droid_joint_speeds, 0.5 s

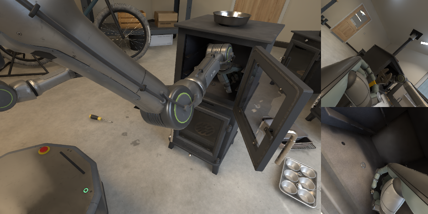R joints 34 22 69 7 -58 -15, 813 -438 514, 15 -38 -91, 97 22 7, 0, tips 14 43 129, 28 65 129, 8 53 82, -12 49 74, -25 48 66. L joints 6 -6 91 87 -51 -6, 581 -13 599, 0 -100 0, -98 0 -18, 4, tips 22 -38 129, 22 -67 130, 8 -53 74, -12 -52 66, -26 -50 60. Torso joints 462. Camera 55 -580 921, 66 46 -59, 59 -81 3

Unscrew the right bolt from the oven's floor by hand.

[0.00, 0.00, 0.00, 0.00, 0.00, 0.00, 0.96, -0.010, -0.026, 0.007, 0.011, 0.024, 0.008, 0.000, 0.000, 0.000, 0.000, 0.000, 0.000, 0.000, 0.000, 0.000, 0.00, 0.00, 0.00, 0.00, 0.00, 0.00, 1.00, 0.000, 0.000, 0.000, 0.000, 0.000, 0.000, 0.000, 0.000, 0.000, 0.000, 0.000, 0.000, 0.000, 0.000, 0.000, 0.000]
